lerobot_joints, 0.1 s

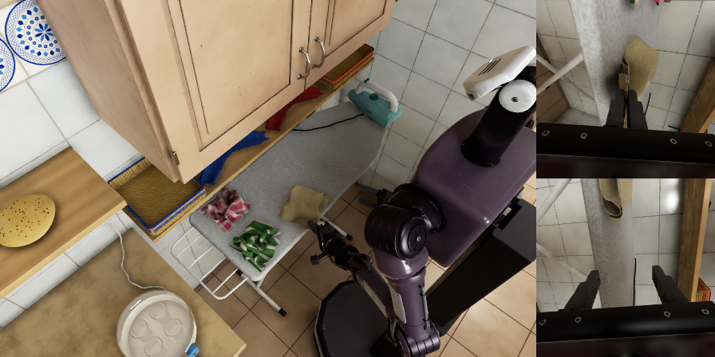R joints -13 34 -73 87 66 9 -55, 329 -131 931, 96 18 -19, 19 3 98, 70. L joints -36 8 -22 97 14 8 -90, 372 101 916, 90 -18 -39, 38 -8 92, 4. Torso joints 945. Base. Camera -28 653 2140, 44 -38 -81, -67 -74 -2
{"right_j1.pos": -13.2, "right_j2.pos": 34.1, "right_j3.pos": -72.7, "right_j4.pos": 86.5, "right_j5.pos": 65.7, "right_j6.pos": 8.8, "right_j7.pos": -55.3, "right_grip.pos": 63, "left_j1.pos": -36.2, "left_j2.pos": 8.3, "left_j3.pos": -22.4, "left_j4.pos": 96.5, "left_j5.pos": 13.5, "left_j6.pos": 7.8, "left_j7.pos": -89.9, "left_grip.pos": 4, "t1.pos": 945.0, "forward.pos": 0.0, "left.pos": 0.0, "turn_left.pos": 0.0}

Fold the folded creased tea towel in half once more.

{"right_j1.pos": -13.2, "right_j2.pos": 30.2, "right_j3.pos": -72.8, "right_j4.pos": 81.2, "right_j5.pos": 66.8, "right_j6.pos": 12.4, "right_j7.pos": -54.3, "right_grip.pos": 63, "left_j1.pos": -36.2, "left_j2.pos": 9.1, "left_j3.pos": -22.9, "left_j4.pos": 93.6, "left_j5.pos": 13.1, "left_j6.pos": 14.8, "left_j7.pos": -89.4, "left_grip.pos": 0, "t1.pos": 945.0, "forward.pos": 0.0, "left.pos": -0.1, "turn_left.pos": 0.0}
